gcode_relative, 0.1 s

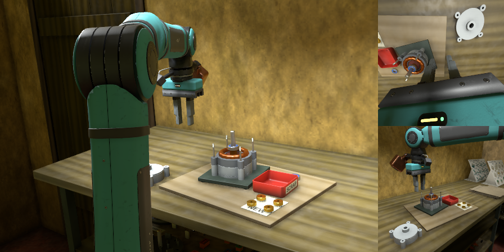R 672 266 183, 0 1 -100, -1 100 1, 28. Camera -375 -445 509, 80 54 -26, 54 -84 -7

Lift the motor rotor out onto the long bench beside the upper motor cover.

G91 G1 X7.9 Y-22.5 Z0.1
